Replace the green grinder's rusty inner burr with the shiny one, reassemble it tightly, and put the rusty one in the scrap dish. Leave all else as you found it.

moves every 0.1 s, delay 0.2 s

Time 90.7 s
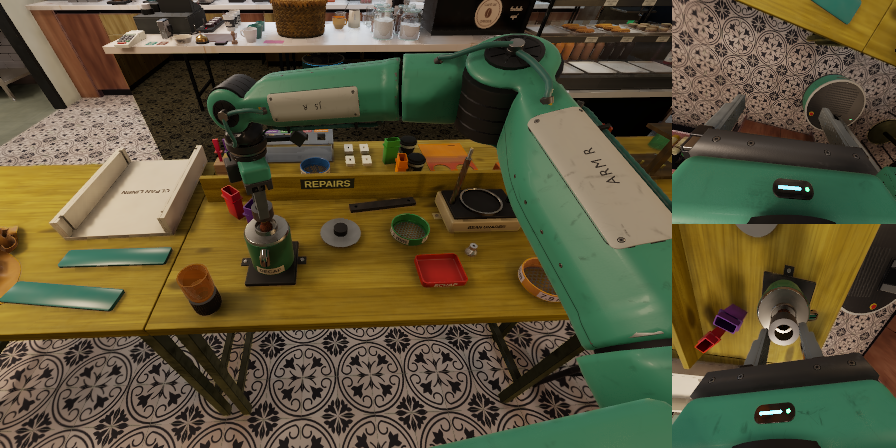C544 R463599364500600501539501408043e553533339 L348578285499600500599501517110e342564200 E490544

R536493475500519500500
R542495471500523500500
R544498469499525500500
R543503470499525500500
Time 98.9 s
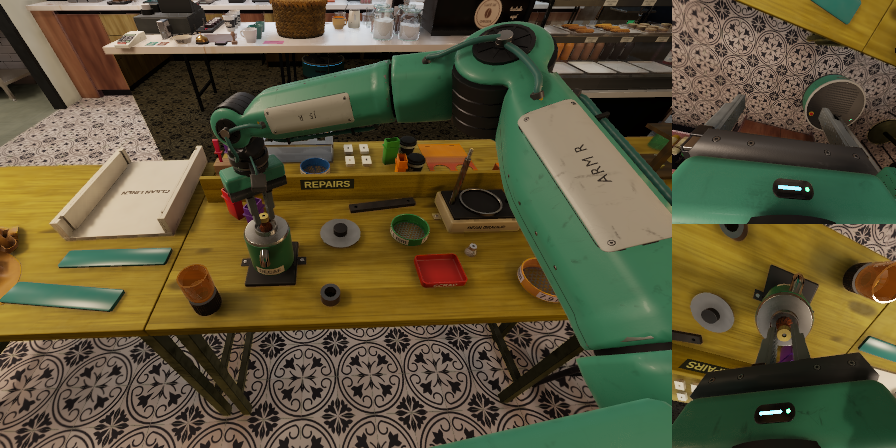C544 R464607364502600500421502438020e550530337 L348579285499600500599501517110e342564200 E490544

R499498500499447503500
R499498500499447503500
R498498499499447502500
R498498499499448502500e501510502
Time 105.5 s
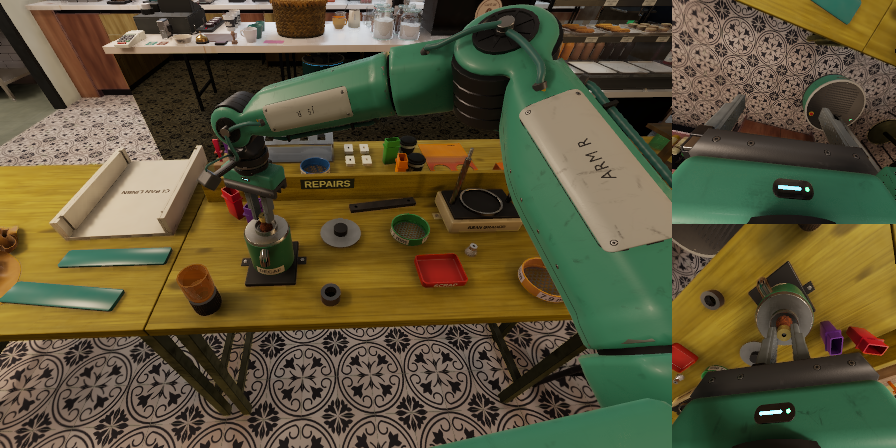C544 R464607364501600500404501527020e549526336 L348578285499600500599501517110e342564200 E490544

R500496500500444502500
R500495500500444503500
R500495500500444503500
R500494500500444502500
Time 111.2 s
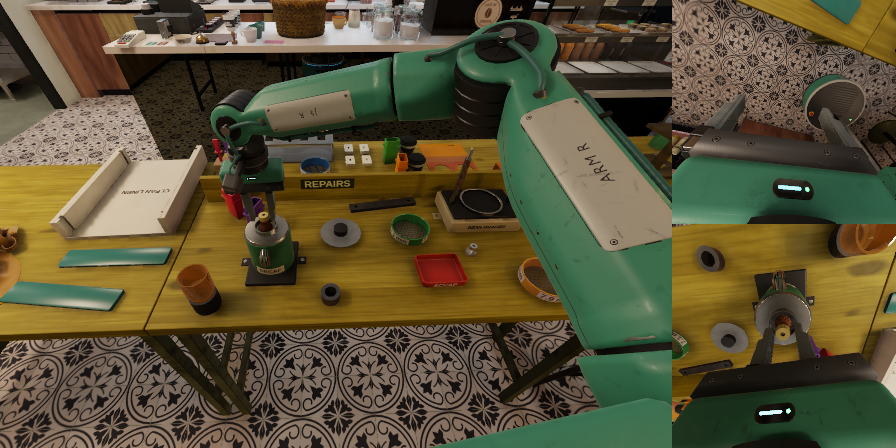C544 R463606364500600500400500499031e550529337 L348578285499600500599501517110e342564200 E490544

R501500499500556499500
R501499499500556499500
R502500499500556499500
R502499499500548499469
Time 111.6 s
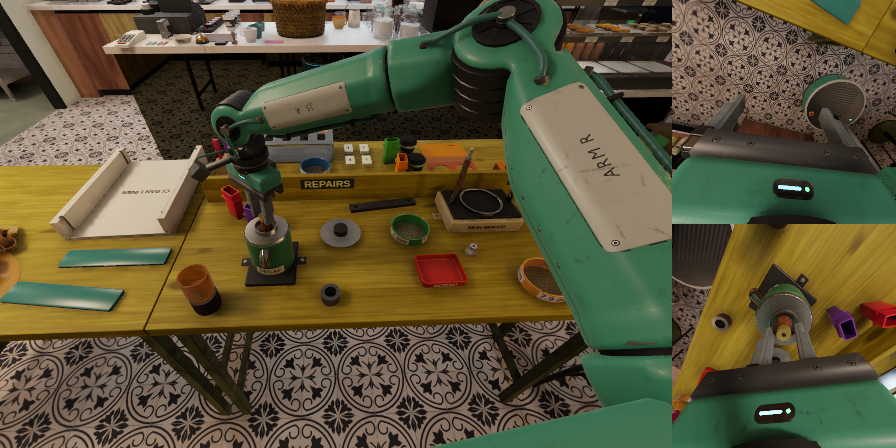C544 R463607365500600500432500573031e548523335 L348579285499600500599501517110e342564200 E490544

R501499499500510500500
R501498498500469501500
R501498498500448501500
R501498498500443501500
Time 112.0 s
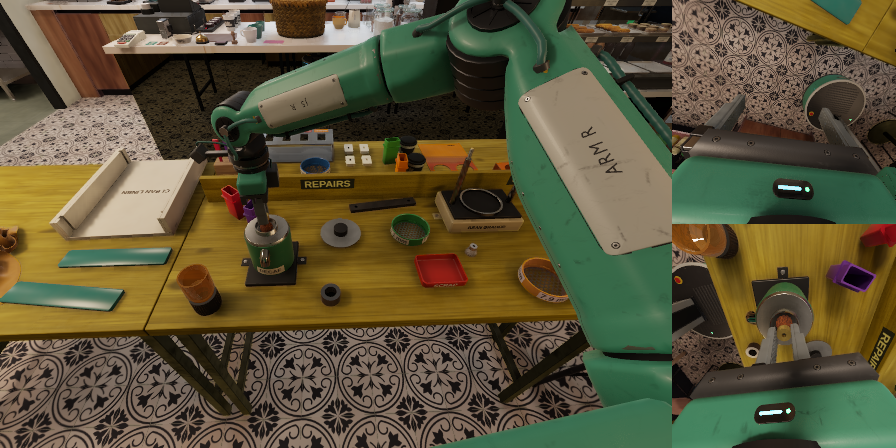C544 R463607365500600500481500598020e546519333 L348579285499600500599501517110e342564200 E490544

R501498499500443501500
R501498499500443502500
R501497499500444502500
R500497499500444502500e503512504
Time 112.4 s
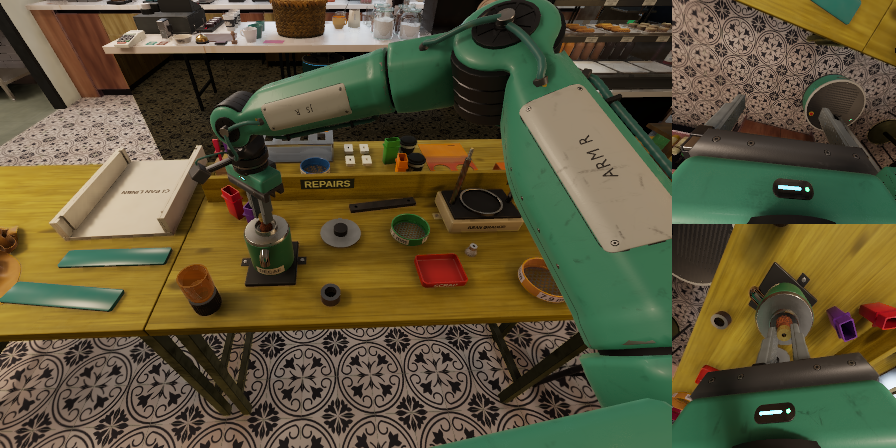C544 R463607364501600500423501564020e548525335 L348578285499600500599501517110e342564200 E490544

R500496499500444502500
R500496500499444502500
R500495500499444502500
R500495500499444503500
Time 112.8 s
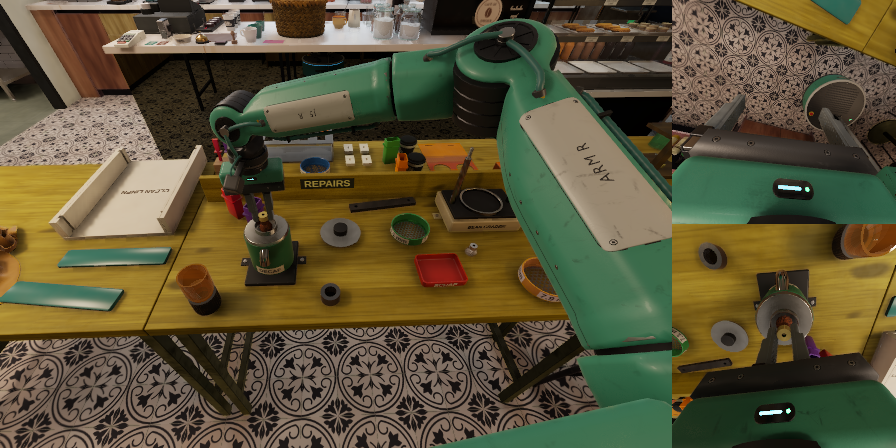C544 R463606364502600501403502475020e550530337 L348578285499600500599501517110e342564200 E490544

R500494500499444503500
R499494500500444503500e502509503
R499493500500444503500e501506502
R499493499500444502500
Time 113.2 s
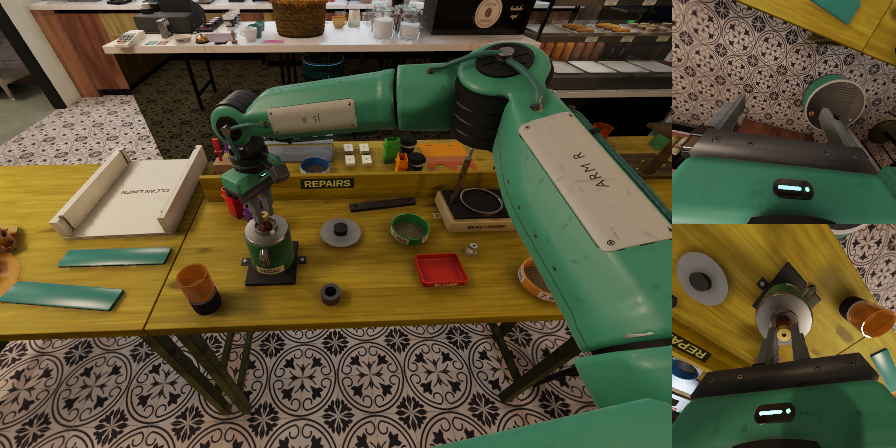C544 R464607364502600500453501412020e552535339 L348578285499600500599501517110e342564200 E490544

R499493499499444502500
R499493499499444502500
R499493499499444502500
R499493499499444502500
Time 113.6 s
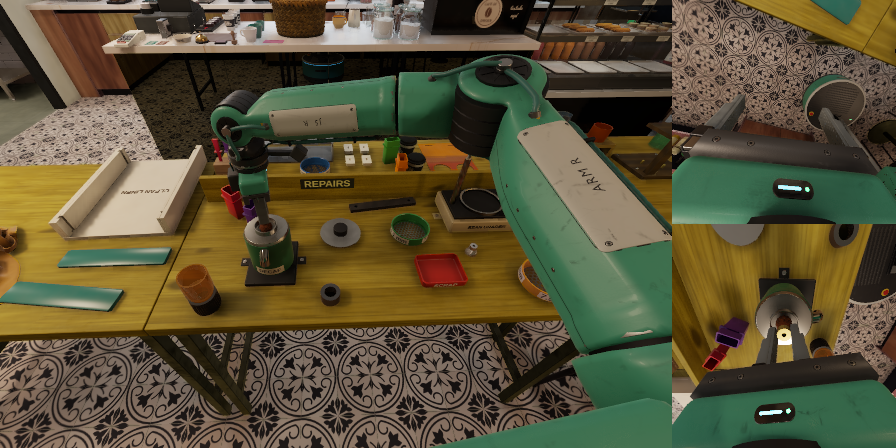C544 R464607364501600501533500406020e553538340 L348578284499600500599501517110e342564200 E490544

R500493499499444502500e500505501
R500493499499444502500
R500493499500444502500
R500493499500444502500
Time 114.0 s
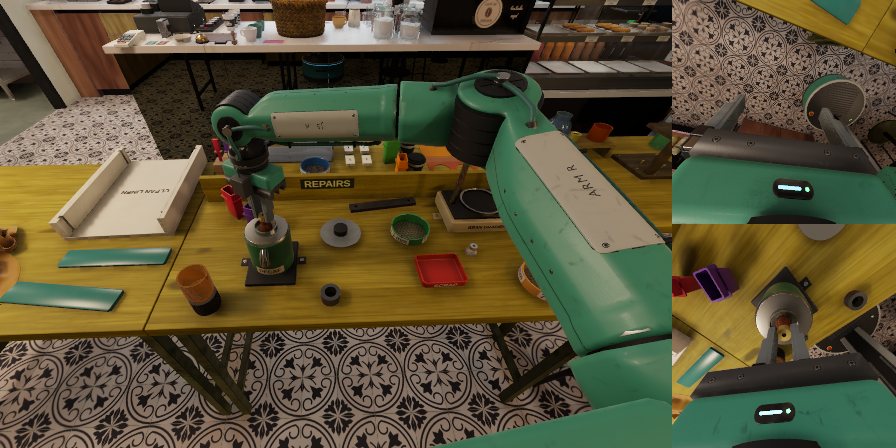C544 R464607364501600500592499461020e554542340 L348578284499600500599501517110e342564200 E490544

R500492499500444502500
R500492499500444502500
R501492499500443502500
R501492499500447502500
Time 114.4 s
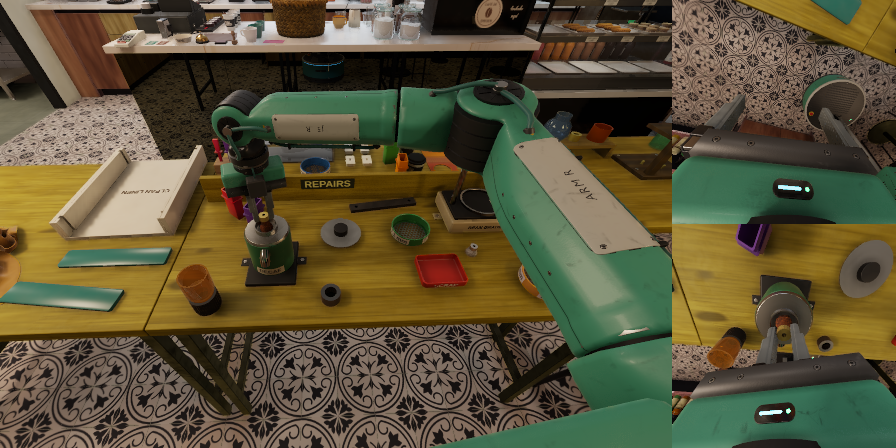C544 R463607364501600500591499542020e554545341 L348579284499600500599501517110e342564200 E490544

R501493499500467501500
R501493499500488501500
Re499495499
hold
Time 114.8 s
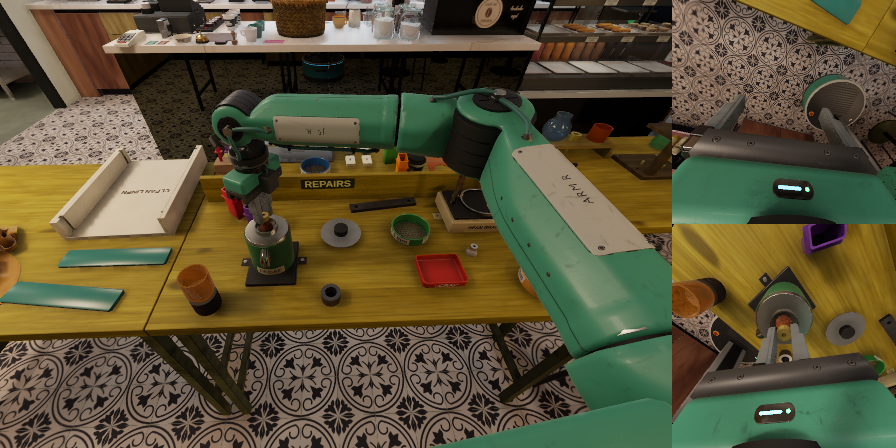C544 R463607364501600500543499590020e554548341 L349579284499600500599500517110e343564200 E490544

hold
R501499499500500500500
hold
hold
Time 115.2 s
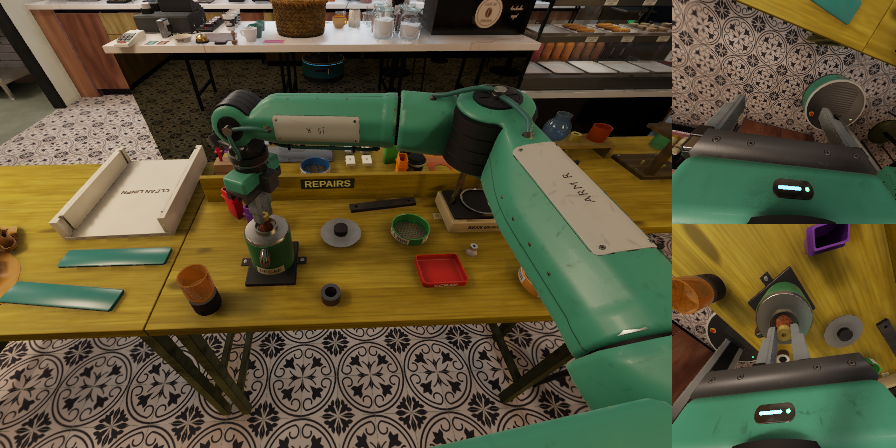C544 R463607364501600500541499591020e554547341 L349578284499600500599501517110e343564200 E490544

hold
hold
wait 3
R501499499500504501511
R501496499500523501500
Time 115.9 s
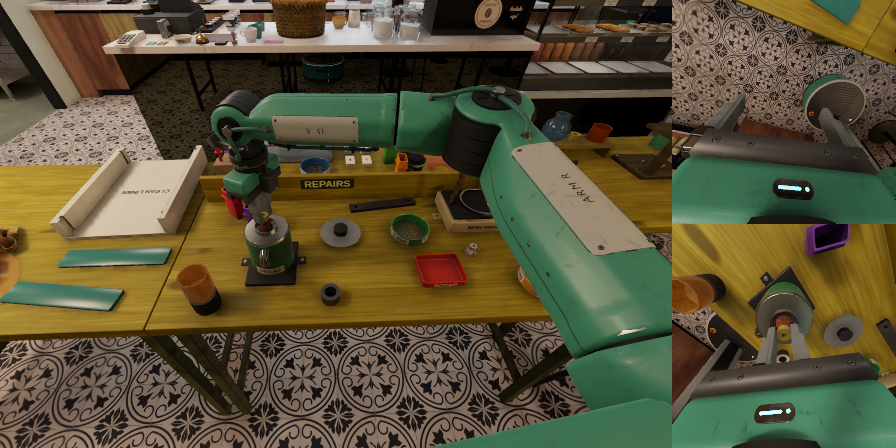C544 R463607364501600500541499591020e554547342 L348578285499600500599501517110e342564200 E490544

R501494499499544500500
R502495499499554500500
R501498499500556500500
R501499499500556500500
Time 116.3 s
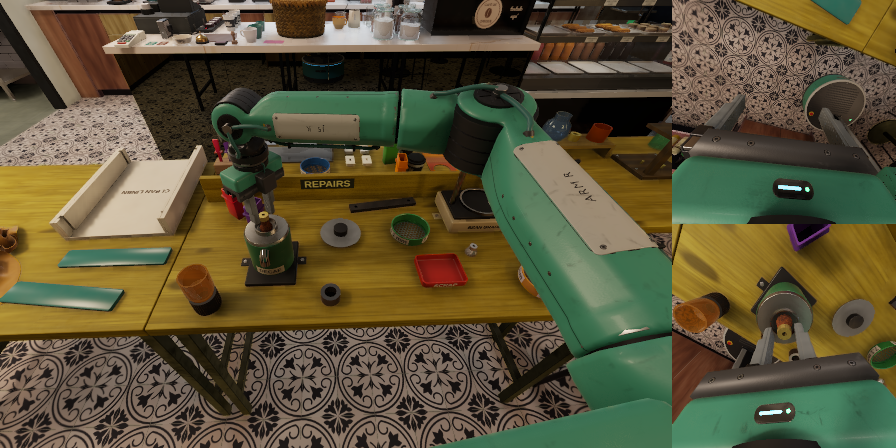C544 R463606364500600500569500573031e554546341 L348578285499600500599501517110e342564200 E490544

R501499499500556499500e498492498
R502499499499556499500
R501499499499556500500
R501499499500556500500
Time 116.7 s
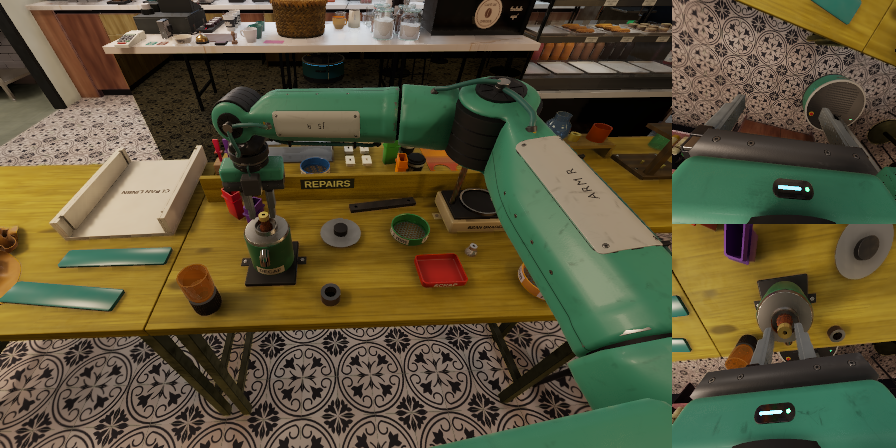C544 R463606364500600500600500499031e554543341 L348578285499600500599501517110e342564200 E490544

R501499499500556499500
R501499499500556499500e496493498
R501500499500556500500
R501500499500556500500
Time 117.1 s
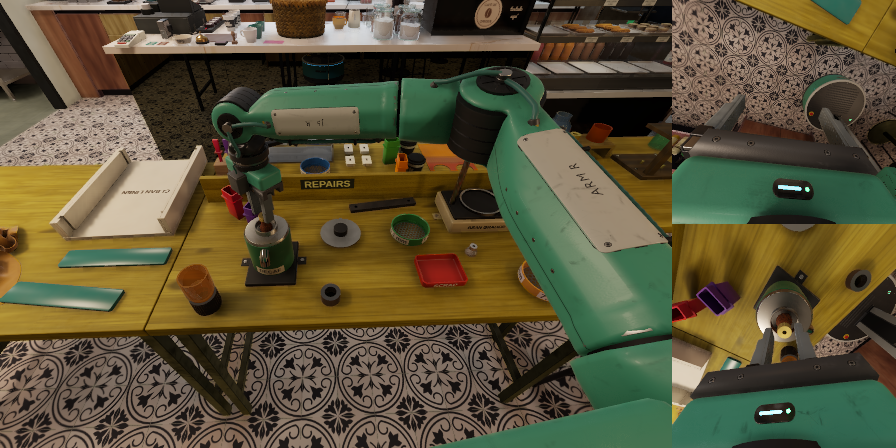C544 R463606364500600500566500425031e554541341 L348579285499600500599501517110e342564200 E490544

R501499499500556500500e496492498
R502499499500556499500
R502499499499556499500
R501499499500556500500e495490497
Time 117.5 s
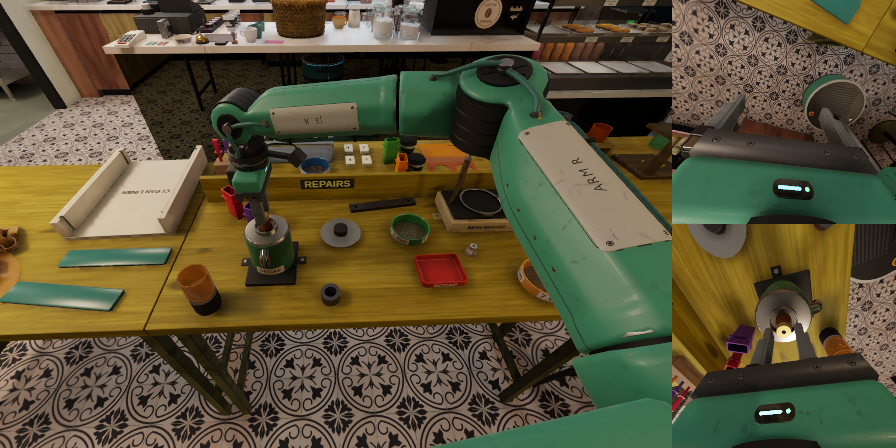C544 R463606365500600500490500401031e553537340 L348578285499600500599501517110e342564200 E490544

R501500499500555500500
R501500499500556499500
R501499499499556499500
R501499498500556499500
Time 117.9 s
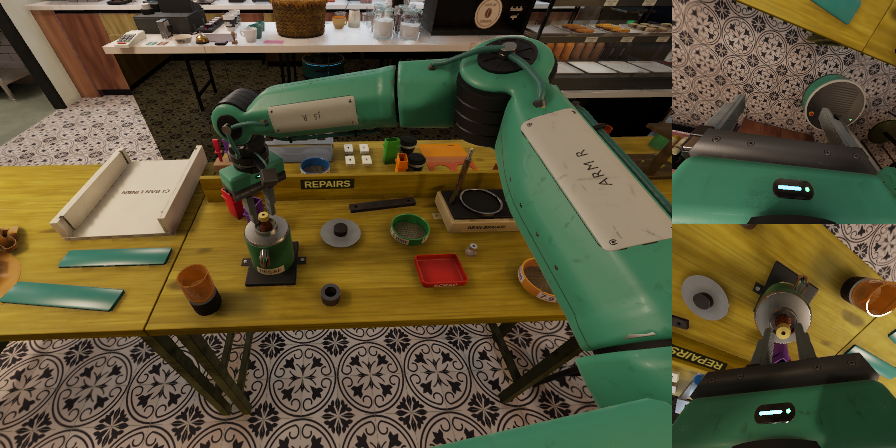C544 R463606365500600500420500440031e552533339 L348579285499600500599501517110e342564200 E490544

R501499499500556499500e493488495
R501499499500556499500
R501500499500556499500
R502500498500556499500
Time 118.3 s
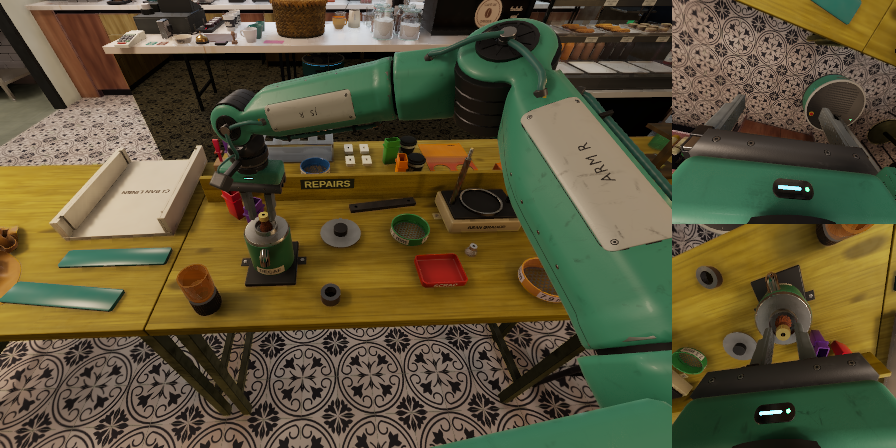C544 R463606364500600500402500519031e550528337 L348579285499600500599501517110e342564200 E490544

R501500499500556500500
R501499499500556500500e490487493
R501499499499548499469
R501499499500510500500
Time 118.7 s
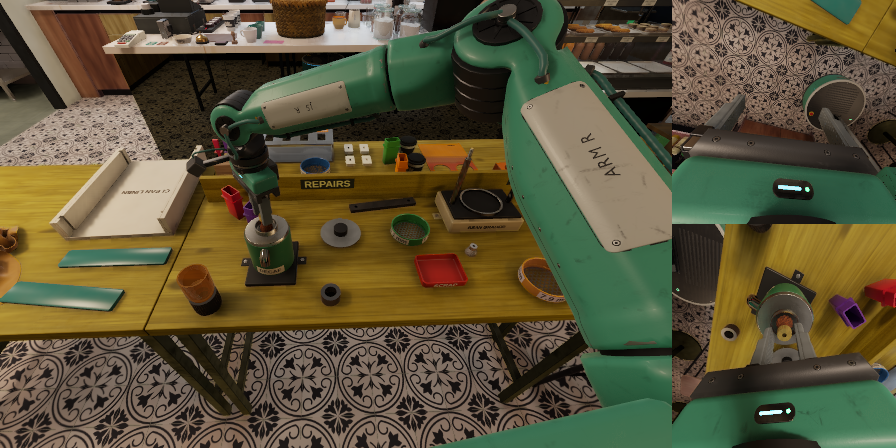C544 R463606364500600500448500585031e548523335 L348579285499600500599501517110e342564200 E490544

R502499499500469501500
R502499498500448501500
R502499499500443501500
R502499499500443501500
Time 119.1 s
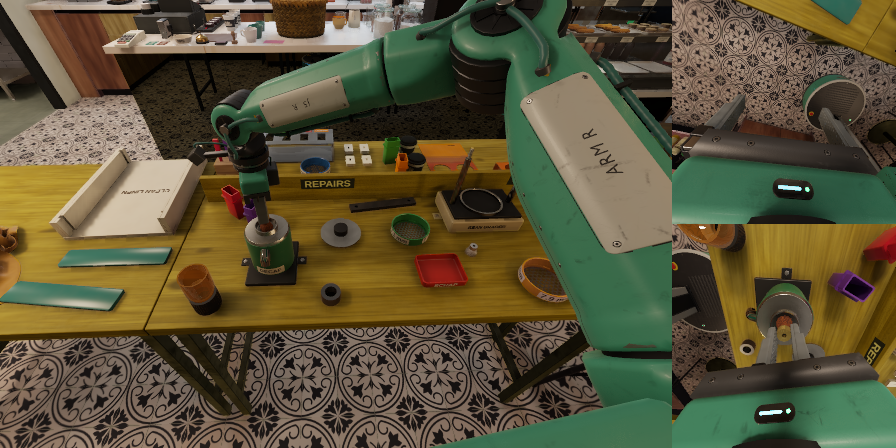C544 R463606365500600500465500594020e547521334 L349578285499600500599500517110e342564200 E490544

R501498500501443502500
R501498500500444502500
R501497500500444502500e503511504
R500497500500444503500
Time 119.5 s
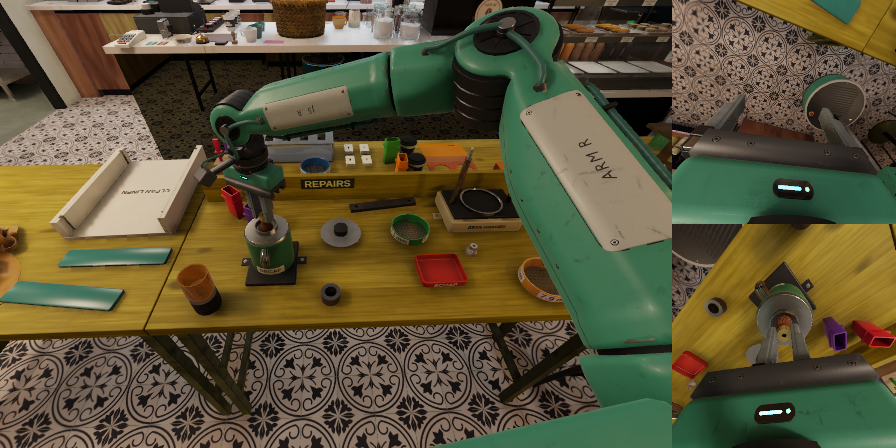C544 R463606364501600500407501536020e550527337 L349578285499600500599501517110e342564200 E490544

R500496501500444503500
R500496501500444503500
R499496501500444503500
R499495500500444503500
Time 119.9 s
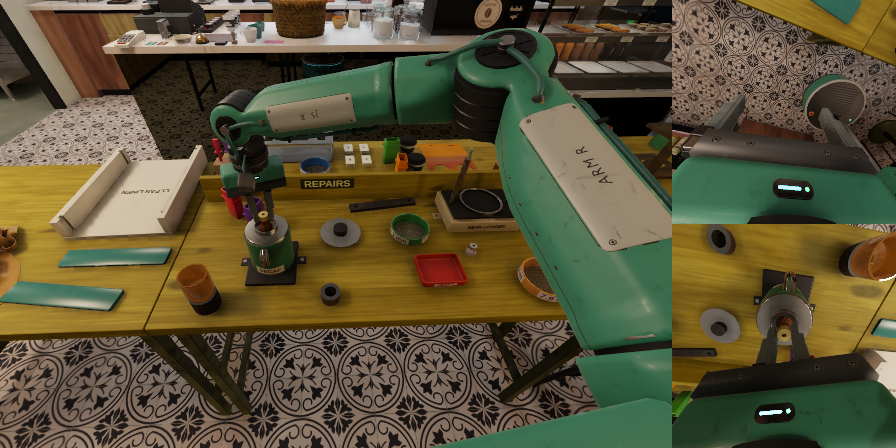C544 R464606364502600500406501465020e551532338 L348578285499600500599501517110e342564200 E490544

R499495500500444503500e503507502
R499494500500444503500
R498494500500444502500
R498494499499444502500
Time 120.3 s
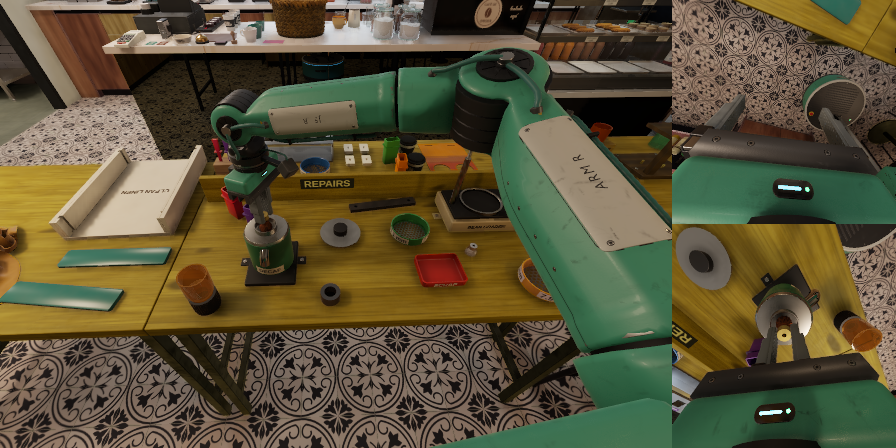C544 R464606364501600500473501404020e552536339 L348578285499600500599501517110e342564200 E490544

R498493499499444502500
R499493499499444502500
R499493499499444502500
R499493498499444502500e499505501
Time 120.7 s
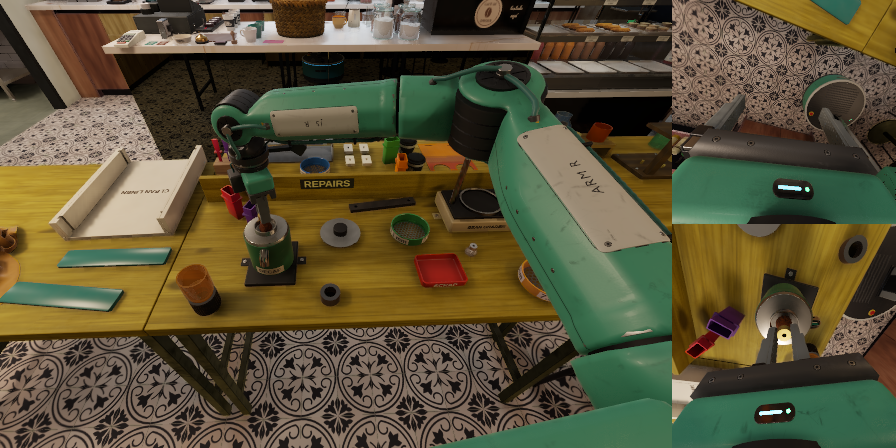C544 R464606364501600501544500410020e553540340 L348578285499600500599501517110e342564200 E490544

R499493498500444502500e498504501
R499493498500444502500e498506501
R500493498500444502500e499506501
R500493498500444502500e499506501
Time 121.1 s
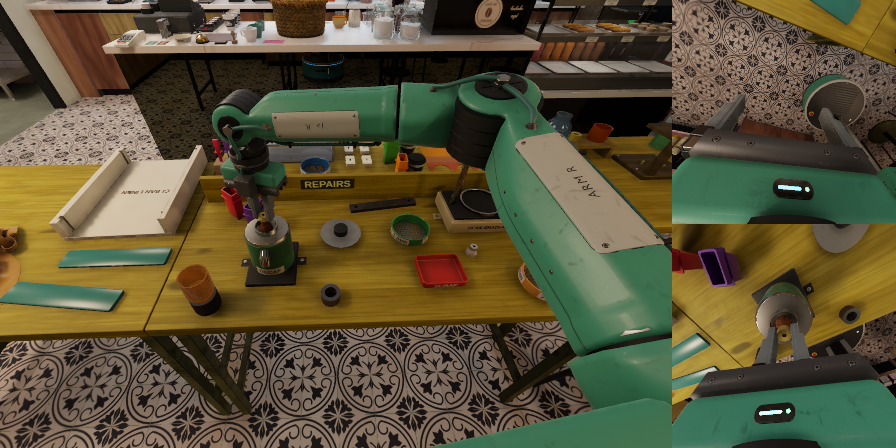C544 R464607364501600500598499481020e554543341 L348579284499600500599501517110e342564200 E490544

R500493498499444502500e498506501
R501493498499443502500e498506501
R501493498500447502500e498504501
R502493499500467501500
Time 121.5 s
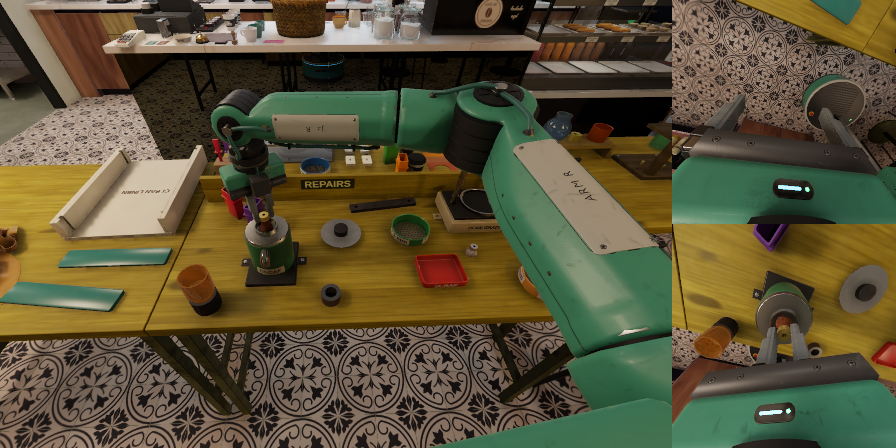C544 R463607364501600500580499560020e554546341 L349579284499600500599501517110e343564200 E490544

R502493499
hold
hold
R502499499500500500500
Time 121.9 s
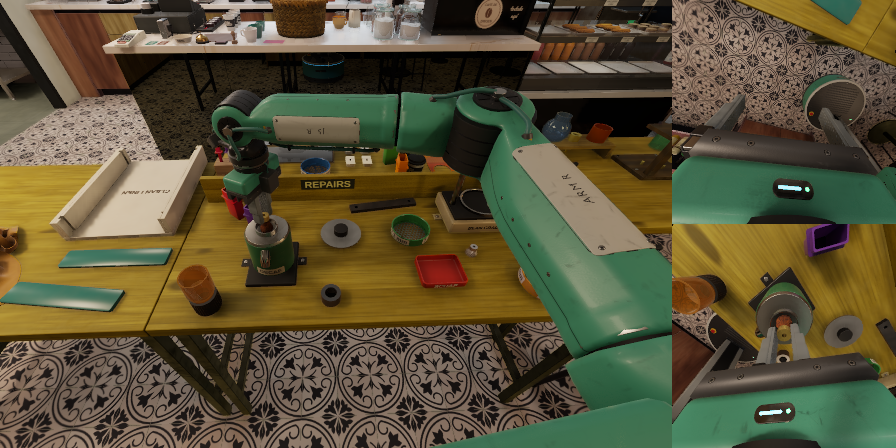C544 R463607364501600500541499591020e555547341 L349579284499600500599500517110e343564200 E490544

hold
hold
hold
R501499499500500500500
hold
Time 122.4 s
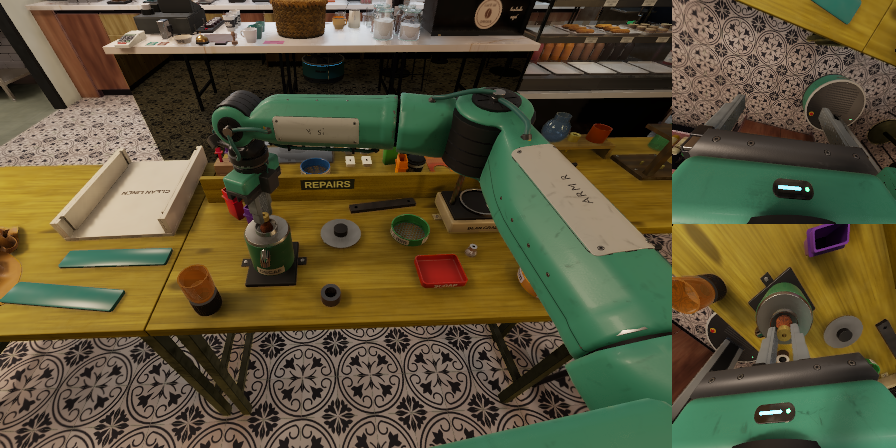C544 R463607364501600500541499591020e554548342 L349579285499600500599501517110e343564200 E490544

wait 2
R502496499500524500511
R502494499499547500500
R502494499499555500500
R502494499500555500500
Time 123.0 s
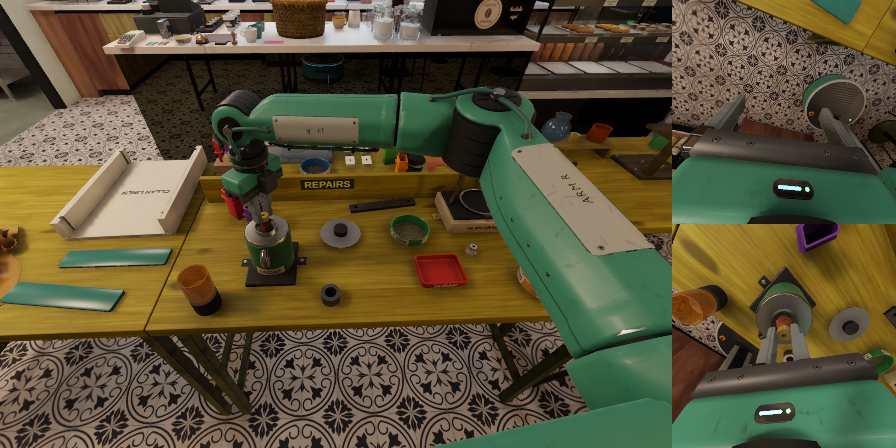C544 R463607364501600500552500585020e554547341 L348579285499600500599501517110e342564200 E490544

R502494498500556500500
R501494498499556500500e496492499
R501495498499556500500e497490498
R501500499499556499500
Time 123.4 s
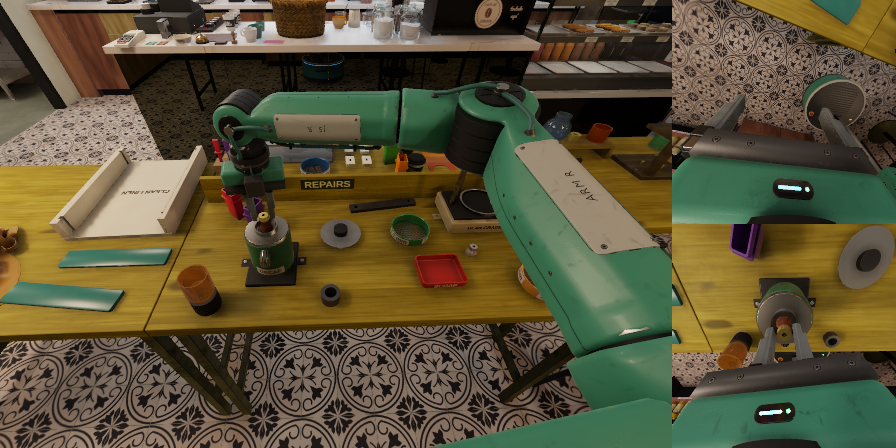C544 R463606364500600500600500510031e555546341 L348579284499600500599501517110e342564200 E490544

R501502499499556499500
R501500500500556499500
R502500499500556499500
R501499498500556500500
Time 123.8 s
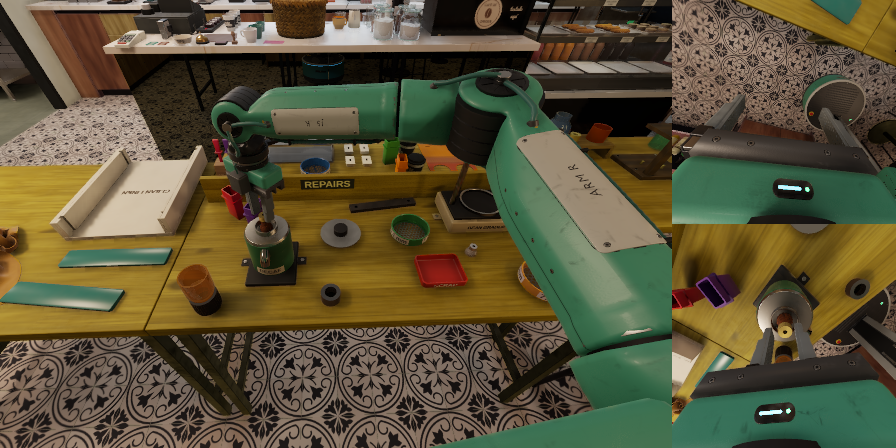C544 R463606365500600500574500433031e554542341 L348579285499600500599500517110e342564200 E490544

R501500499500556500500
R502500499500556500500e496490498
R501499499500556499500
R501499499500556499500
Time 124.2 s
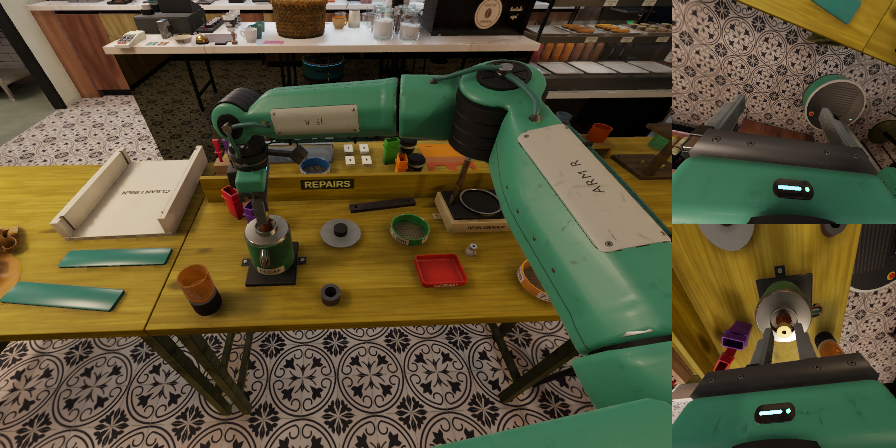C544 R463606365500600500511500401031e553539340 L348579285499600500599501517110e342564200 E490544

R501499499500556500500
R502499499500556500500
R502500499499556499500
R501500499499556499500
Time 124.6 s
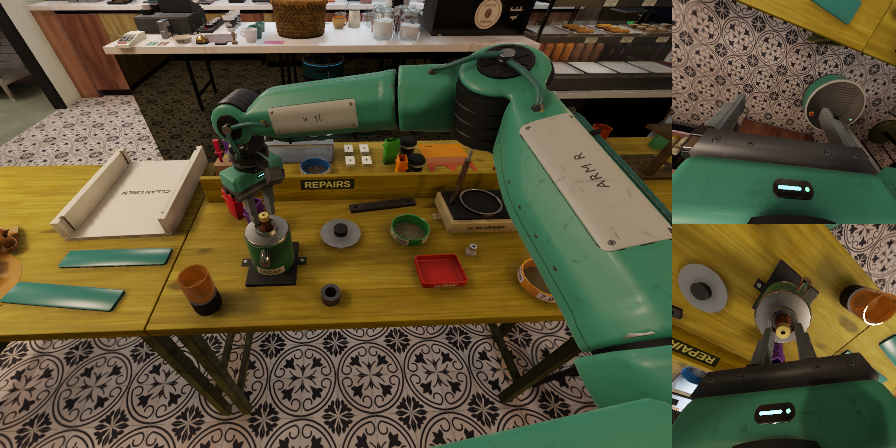C544 R463606365500600500427500432031e553535339 L348579285499600500599501517110e342564200 E490544

R500499499500556499500
R501499498500556499500e494489496
R501499498500556500500
R502499499500556499500
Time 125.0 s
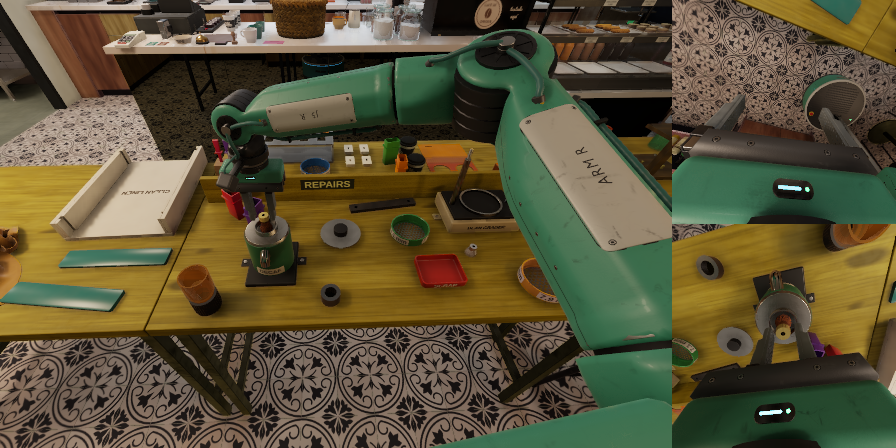C544 R463606365500600500400500508031e551532338 L348579285499600500599501517110e342564200 E490544

R502500499500556499500
R501499499500556499500e491487494
R501500499500555499500
R501499499500548499469
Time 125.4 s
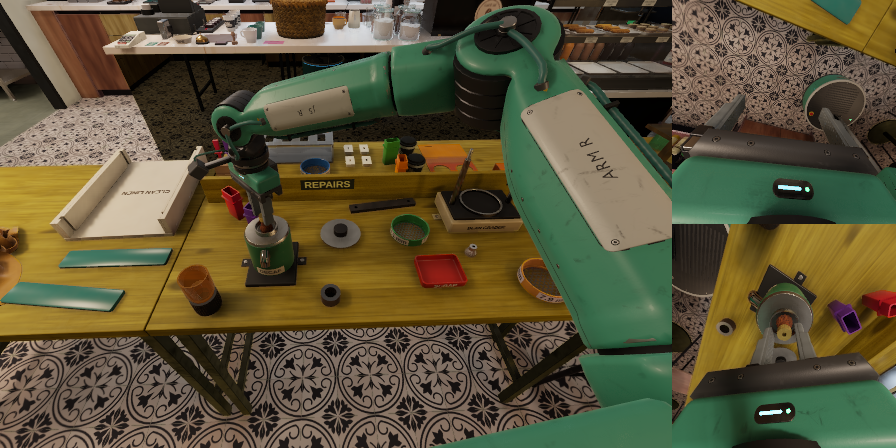C544 R463607364500600500439500579031e549526336 L348579285499600500599501517110e342564200 E490544

R501499499500510500500
R501499500500469501500
R502499498500448501500
R502498499500444501500
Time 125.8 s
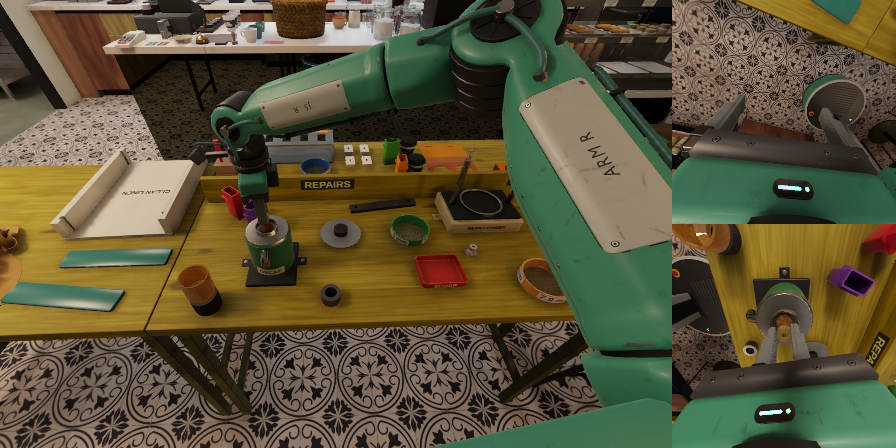C544 R463607365501600500473500596020e547522334 L348579285499600500599500517110e343564200 E490544

R501498499500444501500
R501498499500444502500
R501498500500443502500
R501497500500444502500e503511504
